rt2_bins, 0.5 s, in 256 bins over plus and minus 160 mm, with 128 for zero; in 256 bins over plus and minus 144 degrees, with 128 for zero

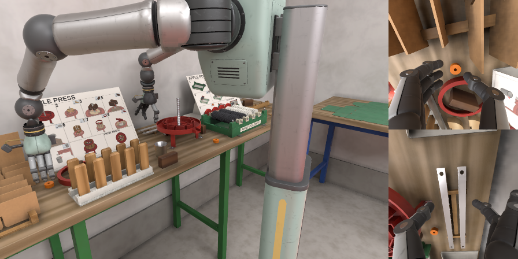R 635 -331 81, 0 0 -100, 94 -33 0, 76, tips 0 -48 145, 23 103 129, 0 46 146, -23 101 131. L 650 289 61, 0 1 -100, 82 -57 0, 40, tips 0 30 145, 23 -28 146, 0 -28 147, -23 -28 146. Base. Camera -154 772 499, 40 -85 -34, -90 -43 -1

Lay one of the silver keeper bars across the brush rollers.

0 122 113 125 128 128 128 102 128 128 128 128 128 128 128 128 128 128 128 128 131 127 119 128 128 128 173 128 128 128 128 128 128 128 128 128 128 128 128 128 128 128
